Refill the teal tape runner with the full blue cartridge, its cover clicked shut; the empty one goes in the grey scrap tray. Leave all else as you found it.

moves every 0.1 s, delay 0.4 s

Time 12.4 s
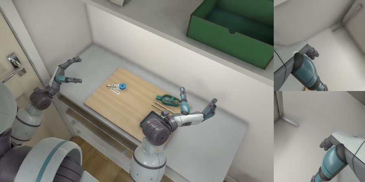C554 R566689382537498593592515464119t521486652i530630654m506630655e492779280 L422715444597483517519514403119t521513652i530370654m506370654e310787335

hold
B500499500
B498496500
B496491500
B494486500
B493481501
B491477501
B490474501
B489471500
B488468501
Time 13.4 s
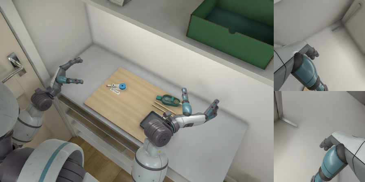C554 R570689380537498593592515464119t521486652i530630654m506630655e497779276 L425715441597483517519514403119t521513652i530370654m506370654e315787332

B486465501
B485463501
B485462501
B485462501
B485462501
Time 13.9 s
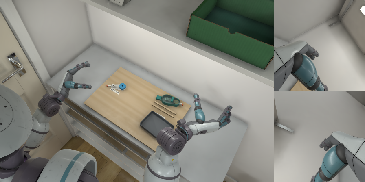C554 R583689371536498593592515464119t521486652i530630654m506630655e511779267 L438715432597483517519514403119t521513652i530370654m506370654e329787321

B485462501
B486463501
B486465500
B487467500
B488469501
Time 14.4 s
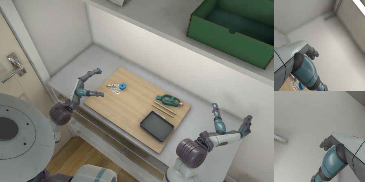C554 R602689358536498593592515465119t521486652i530630654m506630655e529779255 L457715418597483517520514403119t521513652i530370654m506370654e347787308

B490473501
B491477501
B492480500
B494484500
B496489500
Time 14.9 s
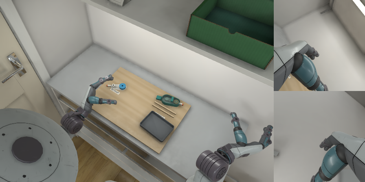C554 R616689348536498593592515465119t521486652i530630654m506630655e544779244 L471715408597483518520514403119t521513652i530370654m506370654e362787298

B498494500
hold
hold
hold
hold
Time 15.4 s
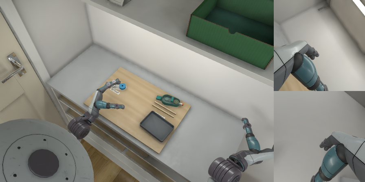C554 R624689343536498593593515465119t521486652i530630654m506630655e551779240 L479715403597483518520514403119t521513652i530370654m506370654e368787293

hold
hold
Li498500500m500515500
Li495500500m500548488
Li493500499m502569459
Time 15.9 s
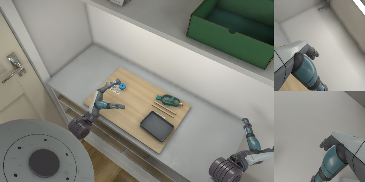C554 R624689343536498593592515465119t521486652i530630654m506630655e551779240 L478715403597483518520514403119t521513652i530370654m506370654e368787293

Li494500499m503555442
Lm503526454
Lm501506478
Lm500501493
Lm500500498
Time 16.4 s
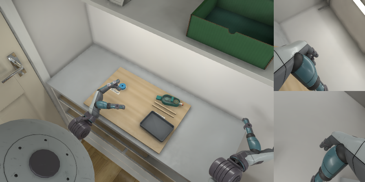C554 R624689343536498593592515465119t521486652i530630654m506630655e551779240 L478715403597483518520514403091t521514652i524371653m506432628e368787293

hold
Ri499500500m500492500
Ri496500500m500468494
Ri493500499m501438471
Ri493500499m502437445
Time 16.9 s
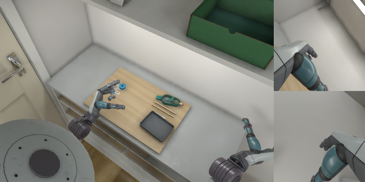C554 R624689343536498593592515465119t521486652i530630654m506630655e551779240 L478715403597483518520514403085t521514652i522371653m509445593e368787293

hold
hold
Rm501497491
Rm501499493
hold
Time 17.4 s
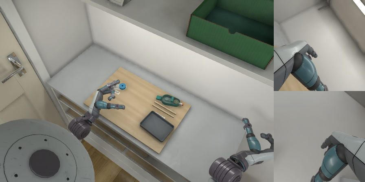C554 R624689343536498593592515465086t521486652i522629653m508557605e551779240 L478715403597483518520514403085t521514652i522371653m509445593e368787293

R499500501t500502501i500492502 Lt500498500i500509502
R495502505499498499500t500505501i500488502 L502501501500501501500t500495501i500512502
R490504511497495497500t500508501i500486501 L505501502500501502500t500492501i500514501
R482508520495491495500t500510501i500488500 L508502504500502504500t500491501i500511500
R476511527493488494500t500511501i500490500e509493483 L512503506499503506500t500490500i500510500
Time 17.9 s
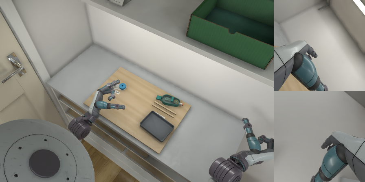C554 R624689344536498593592515465084t521486652i522628653m509554593e551779240 L478715403597483518520514403084t521513652i522373653m509445593e368787293

R472512531492486493500t500509500e514489480 L515504508499504508500t500490500i500510498
R470513532491485492500i500494500e518487480 L518504508499505510500t500489500i500511493
R470514532491484492500t500502498i500495500e522484481 L520505509500506511500t500489500i501511487
R471513532491484492500t500505500e526481483 L521506510499506511500t500490497i502509484
R472513531491484492500e529478486 L521506510499506511500t501489490i503509488
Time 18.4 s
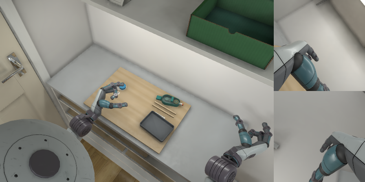C554 R611694357518507598598502482058t522503654i522608655m509554593e554777234 L485717406599493512513515402057t522498653i522395653m509445593e366785303

R473513529491484492500t500505500e532475488 L521505509500506512500t502489483i502509494
R474512528492483492500t500504500e535472490 L520505510500506512500t502491483i502510498
R475512528492483493500t500504500e537469493 L520505510500506511500t501492490i501510500
R476512527491483493500t500501500i500499500 L520506510500507511500t500491496i500505500
R477511527491484493500t500504500i500495500m500500498 L520505509500507511500t500491499i500505500
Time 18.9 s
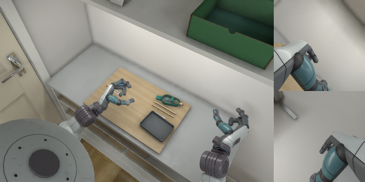C554 R595702373492522597598486511050t522508653i522603655m509554593e567767227 L496720410599513502500516401029t524479640i525412635m509445593e361776324

R478511526491484492500t500502500i499500500m499500500 L519505509500506512500t500493499i500504500
R478511525491483492500i500502500m500500501 L520505509500506511500t500494500
R479511524491483493500i500503500m500500501e542448508 L520505510501507511500t500493500i500502500
R480511524491483493500e541445512 L519505509501507511500t501499499i501504498m500500499
R480510523491483493500e538443516 L518505509501506511500t500502500i500501500m500501500
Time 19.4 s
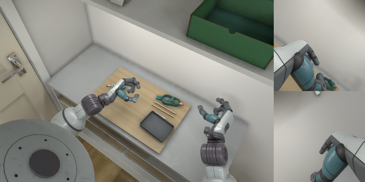C554 R583708386472538588590478538045t522512653i522601655m508554592e586750227 L506724414595530491487514402014t524468633i526421635m509445593e360764345

R481510522491484493500e535442520 L519505509501506511500t499500500i500499500m500501500
R482510521491484493500e528450524 L519504510501507511500t500497500m500500501
R484511520491484493500e517470528 L519505509501507511500t500499500i500501500m500499500
R484510520491484494500e507490532 L518505509501507510500t501495498i501506498m500500497
R484509519491483494500e502499535 L518505508501507510500t500499500i500500501m500500499
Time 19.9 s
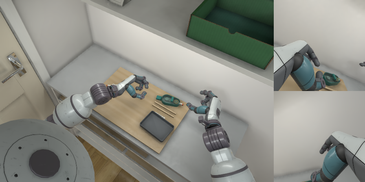C554 R571715398454555569571476566046t522512653i522603655m508554593e606723235 L516728419586548481473512405009t524465633i527424635m509446593e365751361

R483509519492483493500e501499536 L518504509502507510500t500498501i500498501m500500501
R484510518492484493500e499501538 L518505508502507511500
R484510518491484494500e497504540 L517505508502507511500m500500501
R485510517491483494500 L517504508502507510500
R485509516492483493500 L516504507502507509500
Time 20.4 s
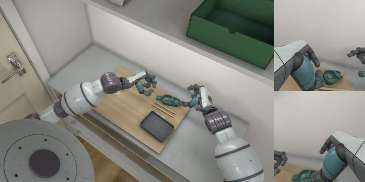C554 R562722407445571544545481587046t522512653i522603655m508554593e611716252 L526731423572564472458507409005t524461633i527425635m509446592e374738374

R486509515492484493500 L514504507502506508500
R487509513492486494500 L511503506502505507500
R489508511493488495500 L508503504502504505500e512486508
R492505508495491496500 L506502503501502504500
R495503505497494497500 L503501502501501502500
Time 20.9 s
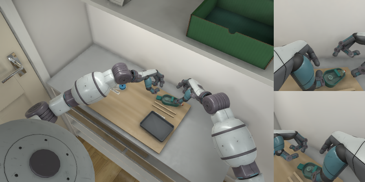C554 R554728415446583515516492598046t522512653i522603655m508554593e607719274 L534734427555576466446502416005t524460634i527423636m509446593e386728382

R498501502499497499500 L502500500501501501500
hold
R500500500500500500500
hold
R498501500
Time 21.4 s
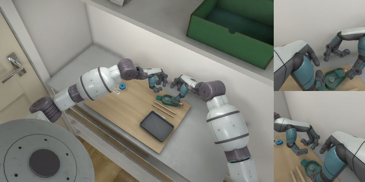C554 R550731418450586500500500600046t522512653i522603655m508554593e604720285 L536736428549580465442500418005t524460634i527423636m509446593e390723385

R494505499
R488511498499500500500
R484519498499500501500
R483524498
R489523498
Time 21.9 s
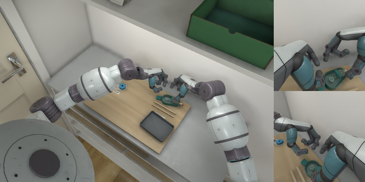C554 R548732418450586500500500600046t522512653i522603655m508554593e604720285 L536736428549580465442500418005t524460634i527423636m509446593e391723385

R496516499
R500508500 L500500500
hold
Rt499500500
hold
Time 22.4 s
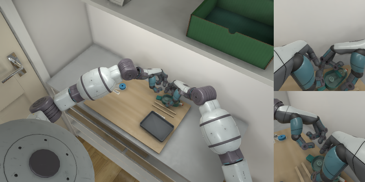C554 R543742417449586500500501600046t522512653i522603655m508554593e602725284 L536736428549580465442500418005t524460634i527423636m509446593e391723385

Rt499502500i500498500
Rt499505500i500495500
Rt499509500i500491500
Rt499511500i500490500
Rt500505500i501489500
Rt500501500i500498500
Rt501512498i502488498m500500497
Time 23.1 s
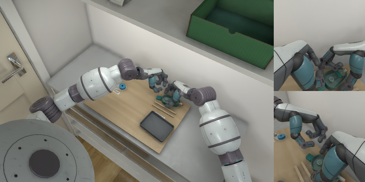C554 R543742417449586499500501600041t522515653i522600655m508554593e602725284 L536736428549580465442500418005t524460634i527423636m509446593e391723385

Rt501525495i503478495m500499496
Rt502530493i504473493
R500498500500502500500m500500496
R500497500500504500500t502532493i504469492m500500496
R501497500500507500500t502531493m500500496
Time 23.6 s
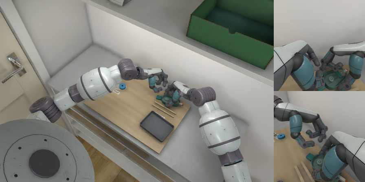C554 R543742417449586500500501600032t522521653i522593654m509554590e602725284 L536736428549580465442500418005t524460634i527423636m509446593e390723385

R501499500500510500500m500500496
R501500501500513500500
R501500501500515500500m500500496
R501500500500517499500
R501500500500517499500m500501497e501501496
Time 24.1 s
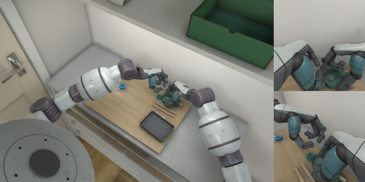C554 R543742417449586504510501599031t522521653i522593654m509554584e602725282 L536736428549580465442500418005t524460634i527423636m509446593e391723385

R500499500500514500500
R500499501500511500500
R500501500500508500500
R500502500500505499500
R500502500500503499500
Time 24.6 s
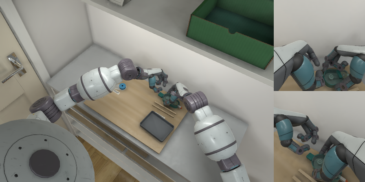C554 R544742418452586518538501593032t522521653i522593654m509555580e603726280 L536736428549580465442500418005t524460634i527423636m509446593e391723385

hold
hold
hold
L501505498499501500500t500496500i500504500
L502510496t500495500i500505500
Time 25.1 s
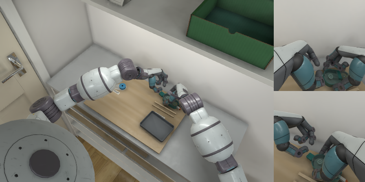C554 R544742418455586523546501589032t522521653i522593654m509555579e602728280 L536736428549580465442500418005t524460634i527423636m509446593e391723385

L502518495500502499500t500495500i500505500
L502521496t500496500i501505500
L501519497t500497500i501505500
L501513499t500496500i501505500
L500511500t500496500i500504500
L500510500t500495499
